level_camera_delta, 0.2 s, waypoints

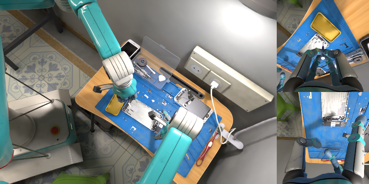R 142 704 105, 0 100 0, 99 0 16, 16, tips 0 -15 111, 93 0 111, 0 14 111, -95 0 110. L -8 692 253, 11 99 -3, -84 11 54, 4, tips 0 8 123, 9 0 123, 0 -9 123, -10 0 124. Base. Camera 785, 4 93 36, 100 -5 0

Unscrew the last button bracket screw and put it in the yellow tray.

R500500500500500500501i503500496m500500500r499500499 L499502502496455501496t500491495i486502492m501515492r516502491 B500500500
